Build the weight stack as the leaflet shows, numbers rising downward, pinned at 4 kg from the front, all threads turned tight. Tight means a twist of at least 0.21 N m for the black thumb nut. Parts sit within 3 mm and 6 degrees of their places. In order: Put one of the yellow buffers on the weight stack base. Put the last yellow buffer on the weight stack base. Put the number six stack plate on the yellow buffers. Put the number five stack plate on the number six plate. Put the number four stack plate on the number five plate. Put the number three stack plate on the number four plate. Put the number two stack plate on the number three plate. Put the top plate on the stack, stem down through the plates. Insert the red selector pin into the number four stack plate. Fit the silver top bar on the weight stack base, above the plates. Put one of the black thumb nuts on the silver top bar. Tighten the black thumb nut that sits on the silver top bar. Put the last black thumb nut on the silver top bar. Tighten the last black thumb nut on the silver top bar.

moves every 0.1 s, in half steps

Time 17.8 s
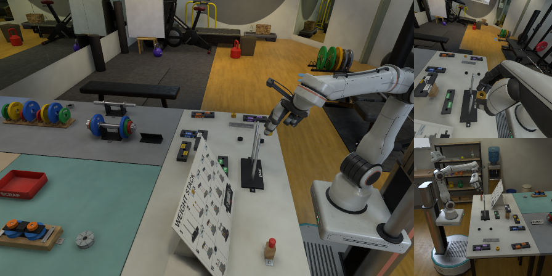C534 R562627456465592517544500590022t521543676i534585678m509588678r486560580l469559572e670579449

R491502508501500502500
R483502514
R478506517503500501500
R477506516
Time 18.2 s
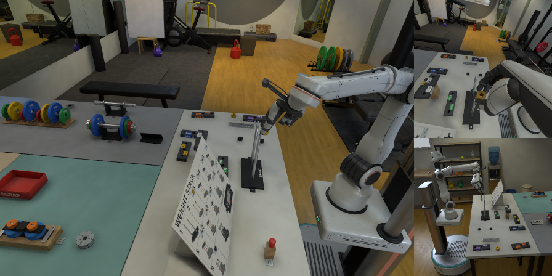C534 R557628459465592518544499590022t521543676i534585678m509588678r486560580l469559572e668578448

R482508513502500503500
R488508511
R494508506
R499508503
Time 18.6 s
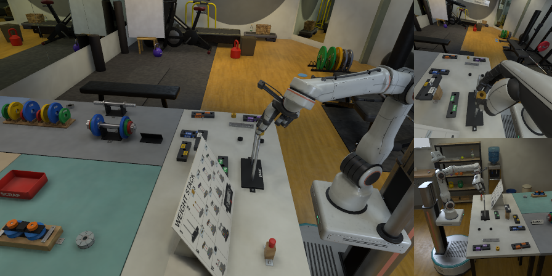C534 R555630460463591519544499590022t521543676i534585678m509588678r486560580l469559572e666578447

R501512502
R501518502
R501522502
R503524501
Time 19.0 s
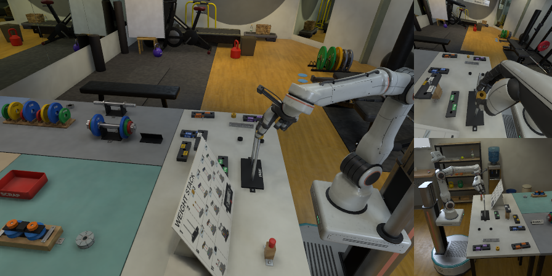C534 R555634460463591519544499590022t521543676i534585678m509588678r486560580l469559572e666578447

R503524501
R501522502
R501514502
Rt500513497i499495499m499492497r499501499
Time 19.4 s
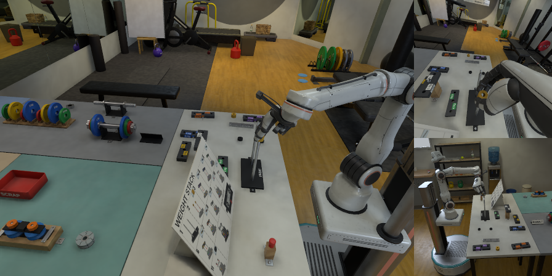C534 R555638461463591519544499590019t524545676i534582677m509588677r486560580l469559572e666578447

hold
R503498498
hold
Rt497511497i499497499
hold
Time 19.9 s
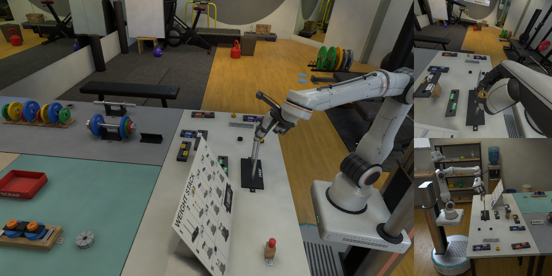C534 R554638461463591519544499590018t525546676i534581678m508589678r485561579l469559572e666578447

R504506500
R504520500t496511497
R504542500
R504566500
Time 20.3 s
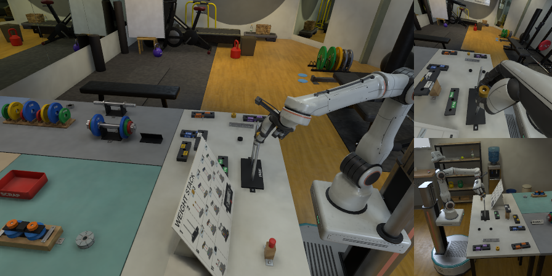C534 R554645460463591519544499590007t522552674i533580677m508582675r485561579l469559572e666578447

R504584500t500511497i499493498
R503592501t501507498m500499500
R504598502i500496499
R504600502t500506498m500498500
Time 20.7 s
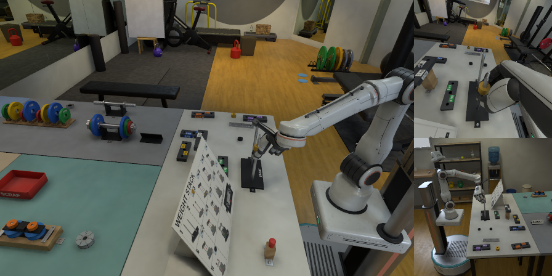C534 R554666460463591519545499590003t523554674i533576676m508581675r485561579l469559572e662578446

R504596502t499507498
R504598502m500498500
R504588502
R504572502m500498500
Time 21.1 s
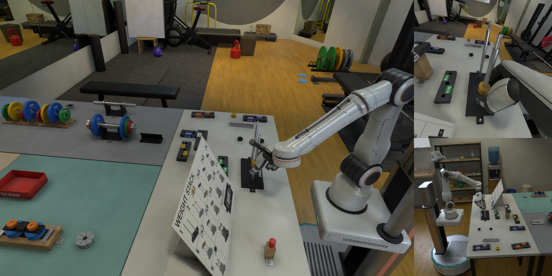C534 R554684460463591519545499589002t523554674i533575676m508580675r485561579l469559572e654578443

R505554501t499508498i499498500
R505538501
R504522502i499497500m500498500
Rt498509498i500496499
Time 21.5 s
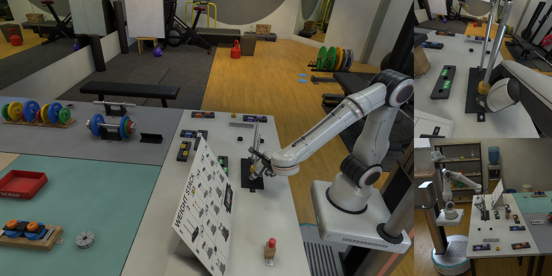C534 R555692460463591519545499590002t523554675i533576677m508579676r485561579l469559572e650578442

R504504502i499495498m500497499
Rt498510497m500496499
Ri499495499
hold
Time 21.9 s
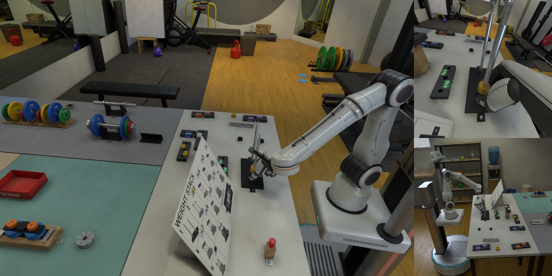C534 R555692460463591519544500590002t523554675i533576678m508579676r485561579l469559572e650578442

Rt499505498i500497499m500498499
Rt500501500i500500499m500500499
Rt500499500i499501499m500501500
Rt500499500i499502500m500502500
Rt500498500i500502500m500503501
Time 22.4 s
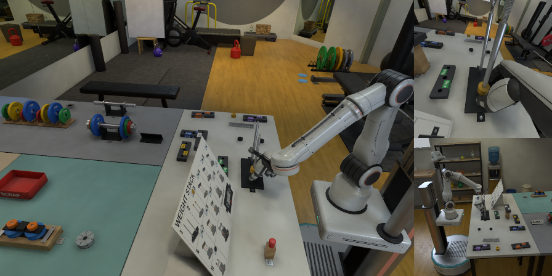C534 R555693460463591519545500590005t523552676i533577677m508580676r485561579l469559572e649578442

Rt500498500i500503500m500504500
Rt499490500i501513500m500510501r500500504l501498504
Rt499484501i501518501m500515501r500498505l500498504
Rt499483501i501519501m500517502r500497510l501497505
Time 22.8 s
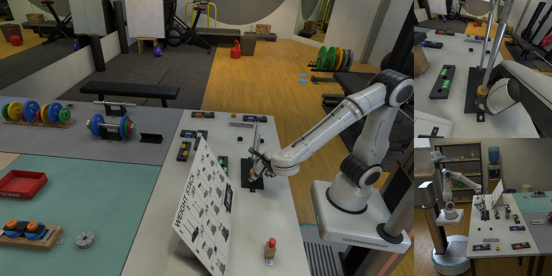C534 R555693460463591519545499590027t522542676i534590677m508591677r485560583l469557575e649578442

Ri500512501l501498507
Rr500500505
Rt500498500r500500503l501500505
Rr500500503
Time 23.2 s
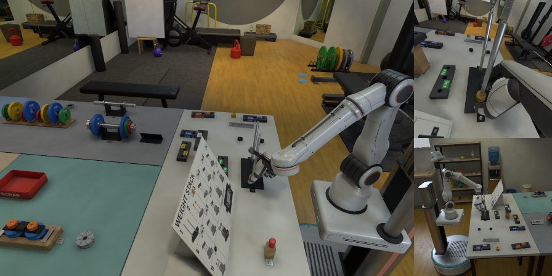C534 R555693460463591519545499590049t521531677i534601678m508602678r486558591l470555583e649578442

hold
Rl500500501
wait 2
R501486502
R501470502
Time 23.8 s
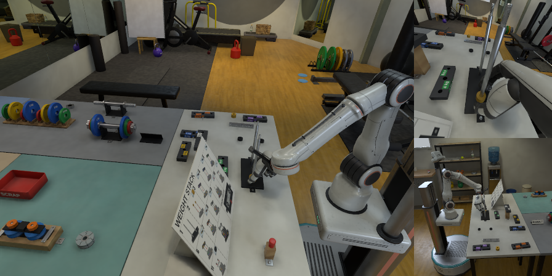C534 R555691460463591519545499590049t521531677i534602678m508602678r486558593l469555585e650578442

R510452497
R522444490
R544450480
R564464471
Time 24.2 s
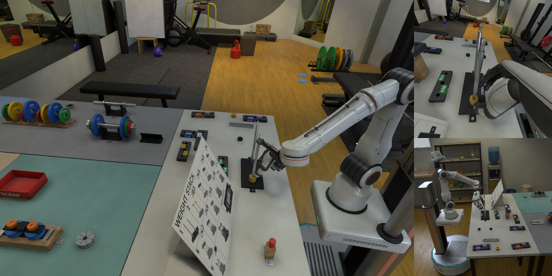C534 R560681458463591519544500590049t521531677i534602678m508602678r486558593l469555585e660578445

R568460466
R563444464
R537424476498502501500
R512406489497504502500
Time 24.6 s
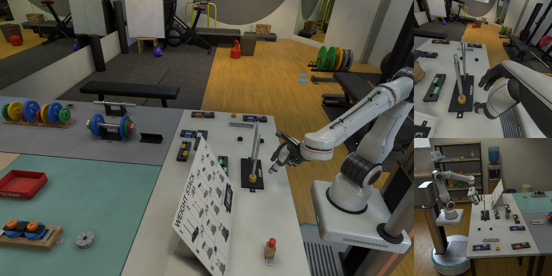C534 R573665451462590518545501589049t521531677i534602678m508602678r486558593l469555585e673579452

R493396499495504503500
R480394509
R472400520499502503500
R467404530499502503500
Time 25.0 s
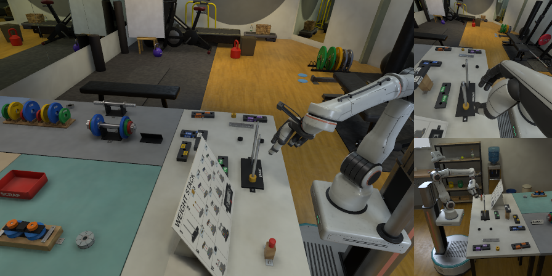C534 R568643453460590516546504589049t521531677i534602678m508602678r486558593l469555585e677580453

R462410547499500503500
R461422561499498503500
R464440578500496500500
R463456593502496499500
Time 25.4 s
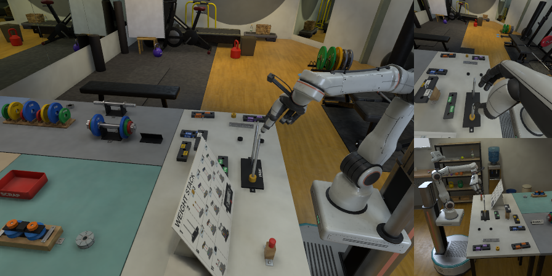C534 R560627467460591514544506590049t521531677i534602678m508602678r486558593l469555585e676580449

R466474602503494501500
R473488605503494501500
R476498608503494501500
R479506609503494501500
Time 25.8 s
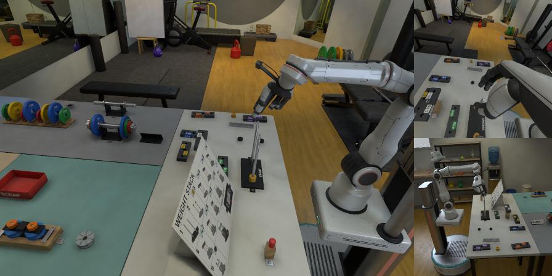C534 R554625490461591511539505592049t521531677i534602678m508602678r486558593l469555585e674579444

R482514609503494501500
R484516608503496501500
R486518609501496502500
R489520610499496503500
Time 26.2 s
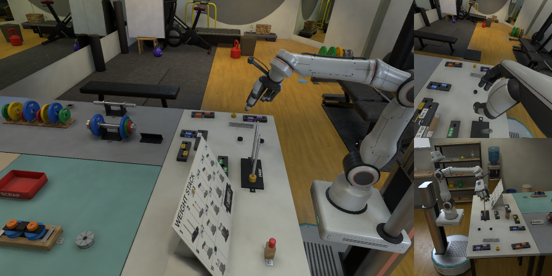C534 R550629513460592508535507594049t521531677i534602678m508602678r486558593l469555585e667578442

R492524606499496503500
R492526608501496502500
R494528607500496504500
R497532603500496504500
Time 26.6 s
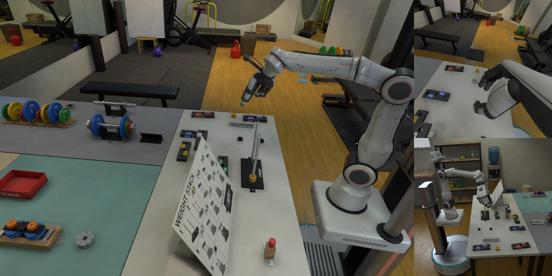C534 R548635536459591504530509595049t521531677i534602678m508602678r486558593l469555585e658578445

R499534607501496502500
R499536607501496502500
R499540604501496502500
R502542600501496502500
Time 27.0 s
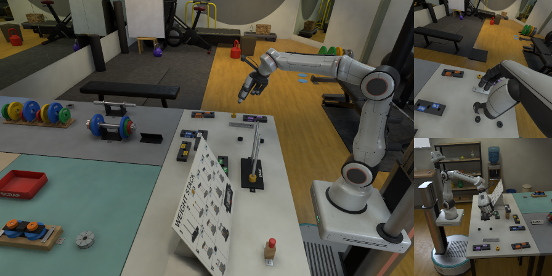C534 R548643559459591501526511596049t521531677i534602678m508602678r486558593l469555585e648579454

R504544599504496502500
R506548600505496501500
R509554596504494500500
R509554592504494500500
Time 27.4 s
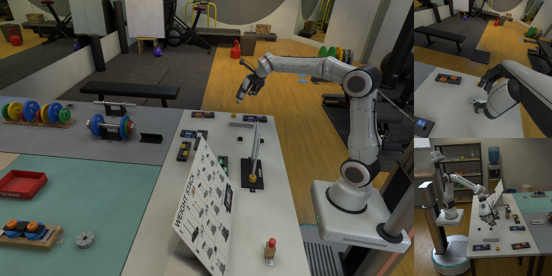C534 R549654580459591500521510597049t521531677i534602678m508602678r486558593l469555585e640582466

R511558593507494501500
R510562591509494500500
R511566584509492500500
R513570583509492500500
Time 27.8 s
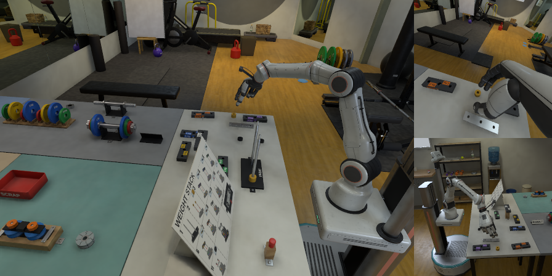C534 R551668599460592501514505599049t521531677i534602678m508602678r486558593l469555585e634589479

R514570573509494500500
R512566558509496500500
R507552537507498501500
R504534516
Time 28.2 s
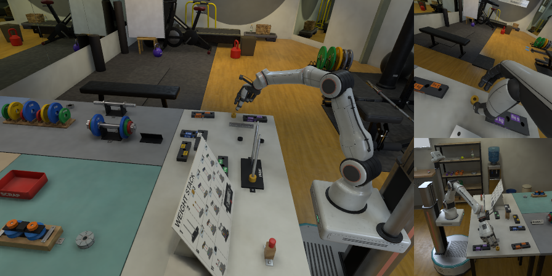C534 R553681610461592503511501599049t521531677i534602678m508602678r486558593l469555585e631595489

R503518505
hold
R502498499502500499500
hold
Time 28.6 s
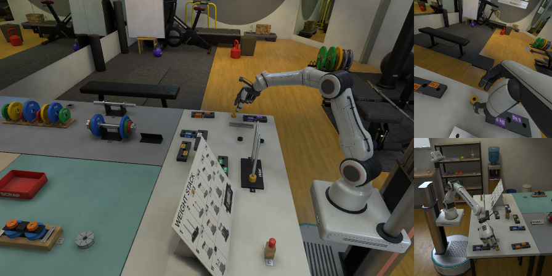C534 R553682611461592504511500599049t521531677i534602678m508602678r486558593l469555585e631596490

R501498497
R494506497
R486516499
R479530500
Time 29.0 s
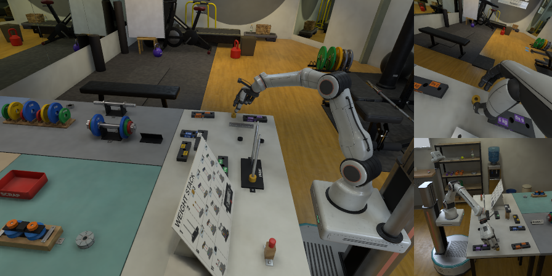C534 R551685611461592504511500599049t521531677i534602678m508602678r486558593l469555585e630597491

R479538500
R487540498503500501500
R496534498503500501500
R501528497
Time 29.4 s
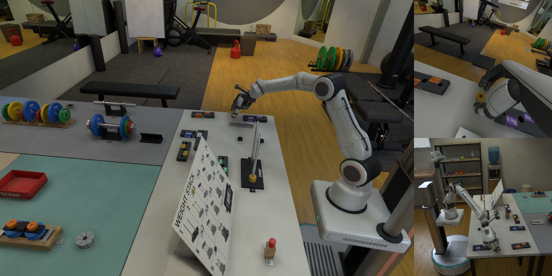C534 R548694611461592505511500599049t521531677i534602678m508602678r486558593l469555585e627599494

R502522499
hold
R502500496
R502500496m501501500
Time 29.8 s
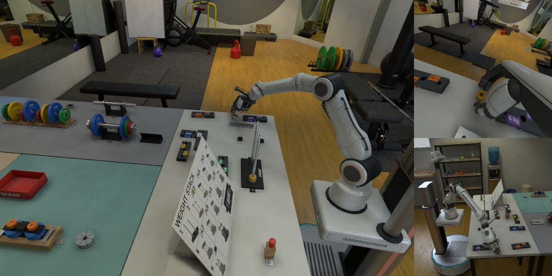C534 R548696611461592505511499599050t521531677i534602678m509602678r486558593l469555585e627600494

hold
Rt500503500i500497500m500497500
Rt500505500i500495500m500495500
Rt500505500i500494500
Rt500504500i500494500m500495500
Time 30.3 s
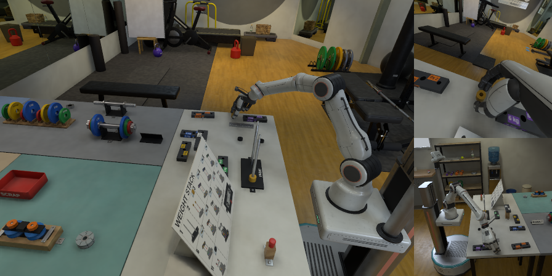C534 R548696611461592505511499599041t522535677i534597678m509598678r486558593l469555585e627600494

Rt500504500i500494500m500496500
Rt500504500i500494500m500496500
Rt500504500i500494500m500496500
Rt500504500i500494500m500496500
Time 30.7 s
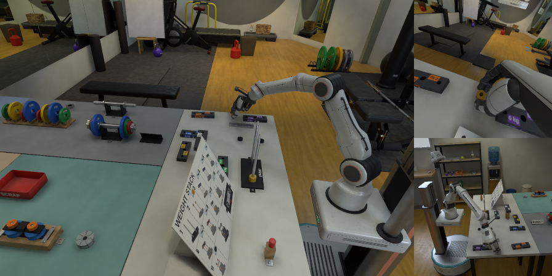C534 R548696611461592505511499599031t522539677i534590678m509594677r486558593l469555585e627600494

Rt500504500i500494500m500496501
Rt500499500i500499500m500496501
Rt500499500m500495500
Rm499494500
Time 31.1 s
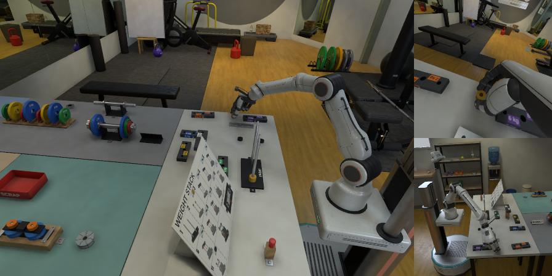C534 R548696611461592505511499599027t521540677i534587679m510588678r486558593l469555585e627600494

Rt500503499i500497499m499499499
Rt500509498i499495499m499498499r500500499l501500499
Rt501515497i499493498m500496498r500500496l501501496
Rt501517496i499492498m500494498
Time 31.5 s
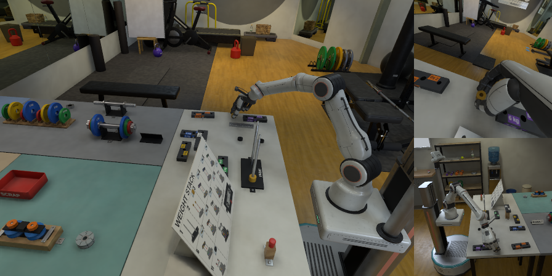C534 R548696611461592505511499599024t521541677i534585678m509587678r486558592l470556583e627600494

R501496497r500500496l501501496
R501488497i498491497m500493497r500500496l501501496
R501474497r500501496
R501448497t502515496r500501496l500501497
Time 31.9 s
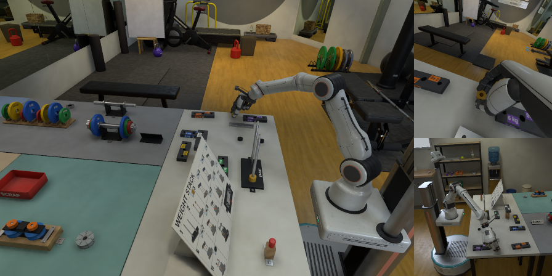C534 R548694611461592505511500599023t520542677i534585678m509587678r486558586l470557578e627600494

R503432489500496500500r500501496l500501497
R507424464500486500500
R510426437499478498500t503516496r500501496l500501497
R511430418499470498500
